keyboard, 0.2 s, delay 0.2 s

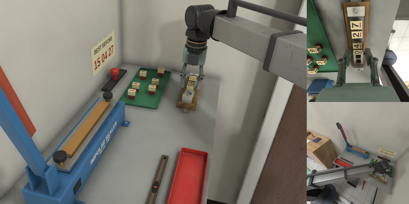R 148 447 819, 0 100 1, 97 0 -25, 40. Base. Camera 1345, 2 54 84, 100 -4 0

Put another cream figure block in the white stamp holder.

> a40 r4 s7
